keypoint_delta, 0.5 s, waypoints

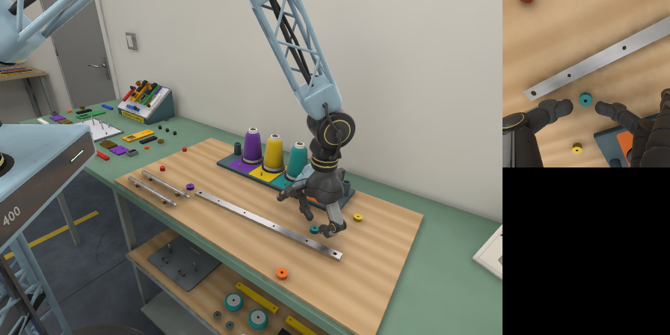R 175 494 577, 2 100 3, -44 -2 90, 35, tips 0 -33 158, 30 125 157, 0 25 160, -30 125 157. Base. Camera 526, 1 49 87, 100 -2 0

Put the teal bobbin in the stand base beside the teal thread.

R500500500497500506503500493t500506500i500500500m500500500r500500500 B500500500
